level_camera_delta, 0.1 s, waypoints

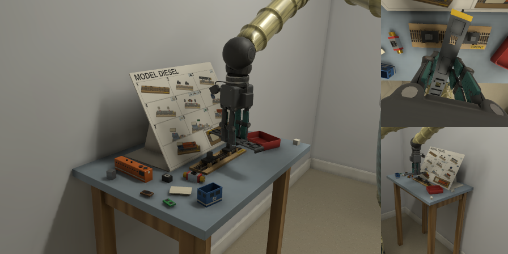R 131 298 877, 0 100 0, 79 0 61, 34. Camera 395, 0 30 95, 100 -1 0

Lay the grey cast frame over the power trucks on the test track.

R492501510500545500492
